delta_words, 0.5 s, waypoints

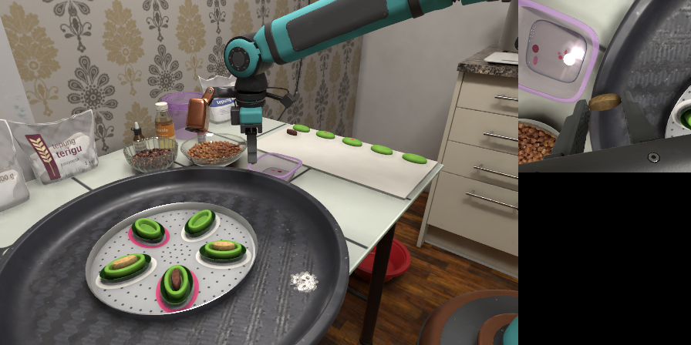R -21 347 755, 0 100 0, 2 0 -100, 37. Camera 449, -1 46 89, 100 2 0

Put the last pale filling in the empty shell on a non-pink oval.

R left 77 down 4 near 114 cw 17 close 3
